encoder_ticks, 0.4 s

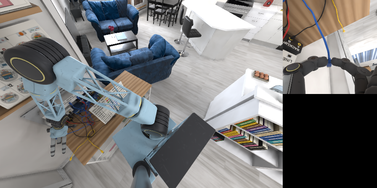R joints -33 48 15 109 -87 -9 -31, 514 578 1063, 6 51 -86, -95 30 11, 7, tips 0 -17 159, 30 126 155, 0 13 161, -30 126 155. Torso joints 761. Base. Camera -6 158 1899, 41 -35 -84, -65 -76 0
1667,2598,2214,3293,1054,1944,1698,7,0,-17,159,30,126,155,0,13,161,-30,126,155,761,0,0,2048

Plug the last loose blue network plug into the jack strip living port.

1575,2557,2080,3298,1281,1992,1743,0,0,-8,154,30,126,156,0,-1,153,-30,125,156,761,0,0,2048
